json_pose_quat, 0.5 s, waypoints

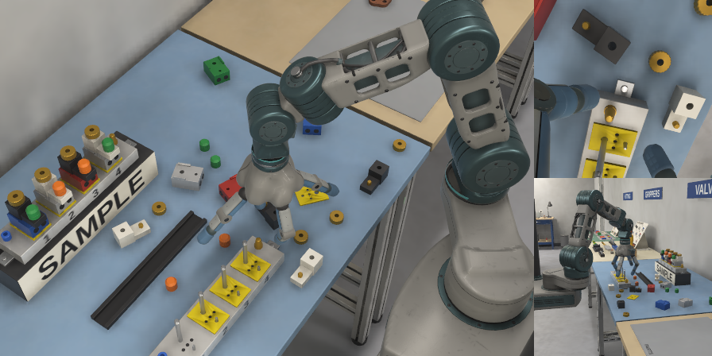R 429 102 98, 0 0 -100, -86 50 0, 63, tips 0 -41 158, 124 0 138, 0 41 158, -124 0 138. Base. Camera -20 742 1149, 37 -52 -77, -82 -57 0
{"arm": {"position": [0.429, 0.102, 0.098], "rotation": [0.002, -0.499, 0.867, 0.001], "gripper": 0.063, "thumb": [0.000, -0.041, 0.158], "index": [0.124, 0.000, 0.138], "middle": [0.000, 0.041, 0.158], "ring": [-0.124, 0.000, 0.138]}, "base": [0.000, 0.000, 0.000]}

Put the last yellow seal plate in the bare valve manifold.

{"arm": {"position": [0.433, 0.024, 0.107], "rotation": [0.001, -0.080, 0.997, 0.000], "gripper": 0.064, "thumb": [0.000, -0.042, 0.158], "middle": [0.000, 0.042, 0.158]}}
